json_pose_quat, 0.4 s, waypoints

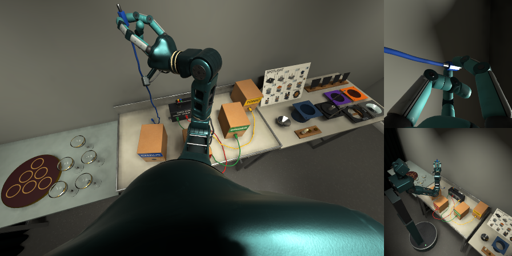R 542 69 1551, 57 68 46, -34 -31 89, 24, tips 0 30 106, 16 9 154, -11 7 152. Base. Camera 99 -14 1709, 50 -10 -86, -20 -98 0
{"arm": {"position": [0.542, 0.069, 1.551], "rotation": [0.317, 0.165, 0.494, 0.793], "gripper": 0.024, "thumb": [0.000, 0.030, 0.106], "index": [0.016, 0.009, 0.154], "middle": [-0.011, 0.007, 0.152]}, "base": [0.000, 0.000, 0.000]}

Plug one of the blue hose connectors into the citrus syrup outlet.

{"arm": {"position": [0.540, 0.070, 1.551], "rotation": [0.316, 0.166, 0.494, 0.793], "gripper": 0.010, "thumb": [0.000, 0.029, 0.105], "index": [0.001, 0.000, 0.147], "middle": [0.002, -0.001, 0.145]}}
